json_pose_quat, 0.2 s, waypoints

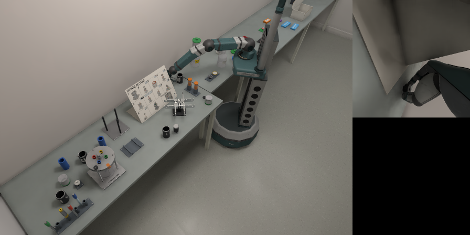R 805 279 18, 57 -30 -77, 47 88 0, 8, tips 15 31 124, 15 63 125, 7 44 66. Base. Camera 293 1856 1502, 13 -64 -76, -98 -20 0
{"arm": {"position": [0.805, 0.279, 0.018], "rotation": [0.331, 0.226, 0.913, -0.082], "gripper": 0.008, "thumb": [0.015, 0.031, 0.124], "index": [0.015, 0.063, 0.125], "middle": [0.007, 0.044, 0.066]}, "base": [0.000, 0.000, 0.000]}

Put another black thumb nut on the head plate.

{"arm": {"position": [0.802, 0.273, 0.037], "rotation": [0.331, 0.226, 0.912, -0.082], "gripper": 0.000, "thumb": [0.016, 0.046, 0.119], "index": [0.018, 0.048, 0.120], "middle": [0.007, 0.044, 0.063]}}
